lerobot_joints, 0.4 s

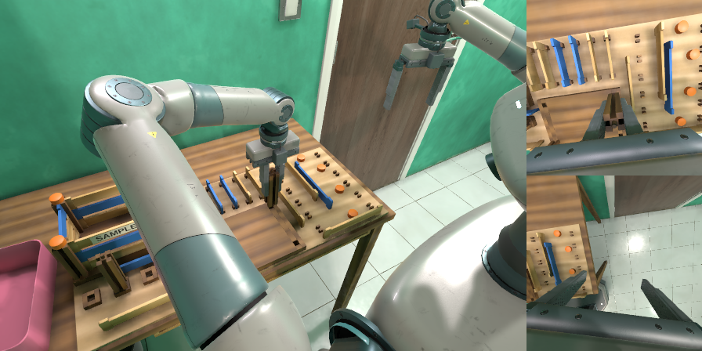R joints 106 72 -81 102 -80 112 -126, 506 -499 264, 0 0 -100, -37 -93 0, 128. L joints 109 8 -111 98 107 -70 78, 551 -43 108, 0 0 -100, -9 -100 0, 30. Torso joints 628. Camera 61 303 713, 62 -40 -68, -54 -84 1
{"right_j1.pos": 105.8, "right_j2.pos": 72.1, "right_j3.pos": -80.9, "right_j4.pos": 102.5, "right_j5.pos": -79.5, "right_j6.pos": 112.3, "right_j7.pos": -125.7, "right_grip.pos": 100, "left_j1.pos": 109.5, "left_j2.pos": 8.5, "left_j3.pos": -111.4, "left_j4.pos": 98.4, "left_j5.pos": 107.4, "left_j6.pos": -69.8, "left_j7.pos": 78.0, "left_grip.pos": 23, "t1.pos": 628.2}

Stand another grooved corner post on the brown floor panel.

{"right_j1.pos": 105.8, "right_j2.pos": 72.1, "right_j3.pos": -80.9, "right_j4.pos": 102.5, "right_j5.pos": -79.5, "right_j6.pos": 112.2, "right_j7.pos": -125.7, "right_grip.pos": 100, "left_j1.pos": 109.2, "left_j2.pos": 8.2, "left_j3.pos": -111.5, "left_j4.pos": 98.0, "left_j5.pos": 107.1, "left_j6.pos": -69.6, "left_j7.pos": 77.9, "left_grip.pos": 15, "t1.pos": 628.3}
